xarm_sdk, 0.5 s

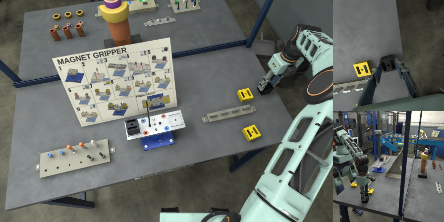R 619 -297 51, 0 0 -100, 32 -95 0, 44. Base. Camera 87 145 824, 46 1 -89, 1 -100 0
arm.set_servo_cartesian([618.6, -297.3, 51.2, -179.9, -0.2, 18.4])
arm.set_gripper_position(269)
base.move(0.0, 0.0, 0.0)

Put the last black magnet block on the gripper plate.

arm.set_servo_cartesian([595.0, -247.9, 102.7, -179.0, 0.3, 28.6])
arm.set_gripper_position(220)
